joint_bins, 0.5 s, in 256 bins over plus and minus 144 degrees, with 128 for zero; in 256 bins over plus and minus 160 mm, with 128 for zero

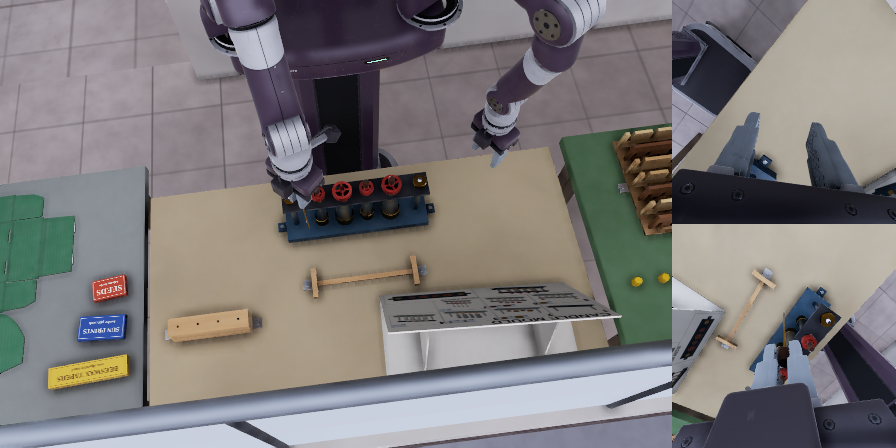R joints -13 12 36 101 -1 31 59, 397 -112 1128, 0 -1 -100, -71 -70 1, 13. L joints 34 45 41 111 0 -17 -94, 247 315 930, 0 0 -100, 86 51 0, 50. Torso joints 910. Base. Camera 921 -52 2162, -41 0 -91, 12 99 -5

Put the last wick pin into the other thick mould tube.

116 124 127 130 128 130 140 0 128 128 128 128 128 128 128 135 128 128 128 128
